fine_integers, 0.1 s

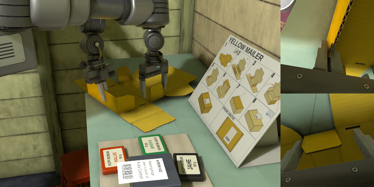R 599 -90 50, 1 0 -100, -100 1 -1, 94. L 426 -3 42, 5 -25 -97, 100 -3 6, 3. Base. Camera -114 -911 571, 55 71 -44, 78 -62 -1
59856,-8998,5039,-22017,22302,-172,9441,42560,-290,4171,20956,20282,-2053,273,0,0,0

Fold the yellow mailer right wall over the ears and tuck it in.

58416,-8942,6433,-22142,22429,238,9309,42777,-274,3857,20824,20431,-2208,47,-6,0,-2
